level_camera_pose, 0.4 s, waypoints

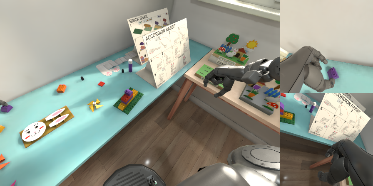R 314 339 304, 0 100 0, -39 0 92, 28, tips 15 17 124, 15 76 125, 6 44 74, -10 40 66, -21 39 60. L -632 477 290, 2 98 19, 100 0 -10, 28, tips 15 -17 124, 15 -77 126, 6 -43 74, -10 -40 66, -21 -39 60. Base. Camera 1272, 4 78 62, 100 -6 0
R579585326500600500461500592028t500500500i500500500m500500500r500500500l500500500 L342619323502598519600500490028t500500500i500500500m500500500r500500500l500500500 B500500500

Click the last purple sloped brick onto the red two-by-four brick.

R578585326i500501500 L342628323502598519600500490028t500501500
